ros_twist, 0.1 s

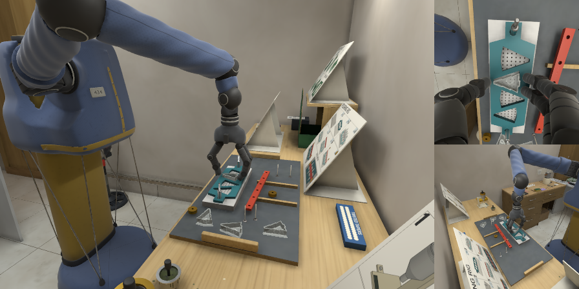R 771 -127 63, -1 2 -100, 100 -1 -1, 62, tips 0 -43 177, 15 42 178, -15 41 178. Base. Camera 994 -902 428, -31 90 -31, 95 32 -2

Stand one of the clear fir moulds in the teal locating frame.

twist: {linear: {x: 0.002, y: -0.004, z: 0.065}, angular: {x: 0.00, y: 0.00, z: 0.00}}
gripper: {position: 0.064}
thumb: {thumb_x: 0.000, thumb_y: 0.000, thumb_z: 0.000}
index: {index_x: 0.000, index_y: 0.000, index_z: 0.000}
middle: {middle_x: 0.000, middle_y: 0.010, middle_z: -0.001}
cmd_vel: {linear: {x: 0.000, y: 0.000}, angular: {z: 0.00}}
